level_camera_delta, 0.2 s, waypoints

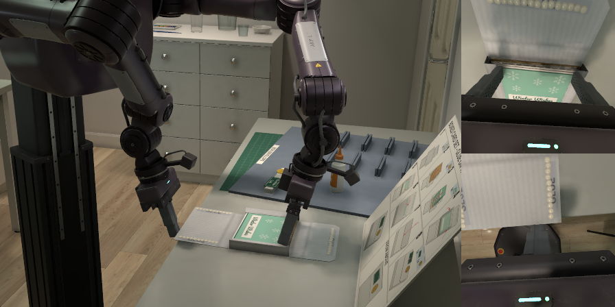R -109 595 1109, 30 95 -7, -23 0 -97, 0. L 127 570 1091, -24 97 5, -23 -1 -97, 110. Base. Camera 600, 1 36 93, 100 -2 0

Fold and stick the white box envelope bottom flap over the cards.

R502494500498500492500 L501507502501500500501 B500500500
